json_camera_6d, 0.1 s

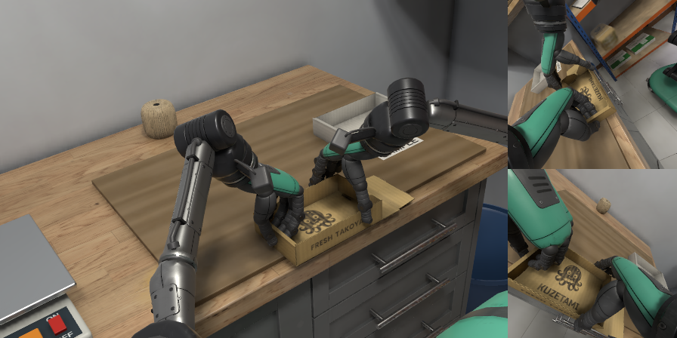R 141 49 915, 3 86 50, -56 -40 72, 96, tips 15 -14 122, 21 110 122, 4 107 124, -13 106 122, -28 102 103. L 37 102 855, 2 87 49, -83 28 -48, 6, tips 15 -37 124, 21 -58 123, 4 -58 123, -12 -59 121, -27 -61 109. Base. Camera 583, -9 -84 -53
{"right": {"position": [0.141, 0.049, 0.915], "rotation": [-0.828, 0.306, -0.469, -0.559, -0.403, 0.725], "gripper": 0.096, "thumb": [0.015, -0.014, 0.122], "index": [0.021, 0.110, 0.122], "middle": [0.004, 0.107, 0.124], "ring": [-0.013, 0.106, 0.122], "little": [-0.028, 0.102, 0.103]}, "left": {"position": [0.037, 0.102, 0.855], "rotation": [0.554, 0.397, -0.732, -0.832, 0.285, -0.475], "gripper": 0.006, "thumb": [0.015, -0.037, 0.124], "index": [0.021, -0.058, 0.123], "middle": [0.004, -0.058, 0.123], "ring": [-0.012, -0.059, 0.121], "little": [-0.027, -0.061, 0.109]}, "base": [0.000, 0.000, 0.000]}

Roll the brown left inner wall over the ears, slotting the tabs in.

{"right": {"position": [0.141, 0.053, 0.916], "rotation": [-0.828, 0.307, -0.469, -0.559, -0.394, 0.730], "gripper": 0.093, "thumb": [0.016, -0.007, 0.124], "index": [0.021, 0.107, 0.124], "middle": [0.004, 0.107, 0.124], "ring": [-0.013, 0.103, 0.122], "little": [-0.028, 0.102, 0.103]}, "left": {"position": [0.028, 0.080, 0.838], "rotation": [0.553, 0.396, -0.733, -0.830, 0.335, -0.446], "gripper": 0.019, "thumb": [0.015, -0.028, 0.124], "index": [0.021, -0.066, 0.124], "middle": [0.004, -0.064, 0.124], "ring": [-0.012, -0.066, 0.122], "little": [-0.027, -0.069, 0.109]}, "base": [0.000, 0.000, 0.000]}
